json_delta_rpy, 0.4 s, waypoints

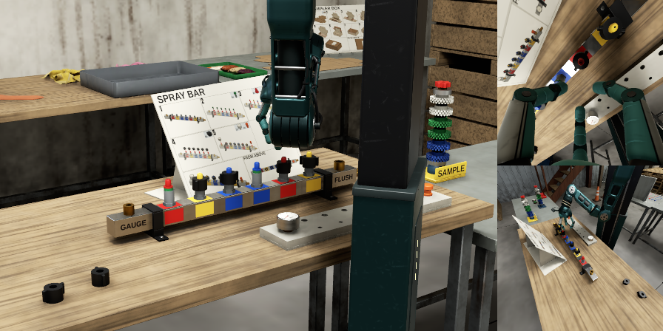R 180 -312 174, 0 -1 -100, -91 41 0, 46, tips 0 -31 152, 27 16 152, -27 15 152. Base. Camera -283 1443 647, 28 -92 -28, -96 -30 0

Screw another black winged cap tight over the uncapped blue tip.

{"arm": {"position": {"x": 76.6, "y": 134.0, "z": -8.9}, "rotation": {"roll": 0.5, "pitch": -0.3, "yaw": 19.1}, "grip": 0.32, "thumb": {"thumb_x": 0.0, "thumb_y": -0.5, "thumb_z": 0.1}, "index": {"index_x": 0.6, "index_y": -0.1, "index_z": 0.1}, "middle": {"middle_x": -1.0, "middle_y": 0.2, "middle_z": 0.2}}, "base": {"forward": 0.2, "left": 0.0, "turn_left": 0.1}}
